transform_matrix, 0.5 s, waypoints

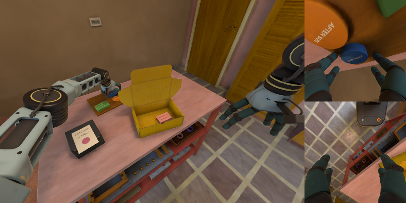R 413 -239 219, 0 0 -100, 0 100 0, 112, tips 19 -66 131, 19 66 131, -19 66 131, -19 -66 131. L 740 395 35, 53 12 -84, -22 97 0, 79, tips 19 47 131, 19 -48 131, -19 -47 131, -19 47 131. Base. Head 10 41. Camera 137 14 511, 74 13 -66, 17 -99 0
right matrix: -1.000 0.001 -0.003 0.413 0.001 1.000 0.000 -0.239 0.003 0.000 -1.000 0.219; gripper: 0.112; thumb: 0.019 -0.066 0.131; index: 0.019 0.066 0.131; middle: -0.019 0.066 0.131; ring: -0.019 -0.066 0.131
left matrix: -0.817 -0.224 0.531 0.740 -0.190 0.975 0.119 0.395 -0.544 -0.003 -0.839 0.035; gripper: 0.079; thumb: 0.019 0.047 0.131; index: 0.019 -0.048 0.131; middle: -0.019 -0.047 0.131; ring: -0.019 0.047 0.131
base: 0.000 0.000 0.000
head: 0.171 0.715

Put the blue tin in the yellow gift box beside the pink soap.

right matrix: -1.000 0.001 -0.002 0.413 0.001 1.000 0.001 -0.240 0.002 0.001 -1.000 0.219
left matrix: -0.819 -0.224 0.528 0.740 -0.189 0.975 0.120 0.395 -0.542 -0.001 -0.841 0.035; gripper: 0.075; thumb: 0.019 0.041 0.131; index: 0.019 -0.041 0.131; middle: -0.019 -0.041 0.131; ring: -0.019 0.041 0.131
base: 0.000 0.000 -0.001
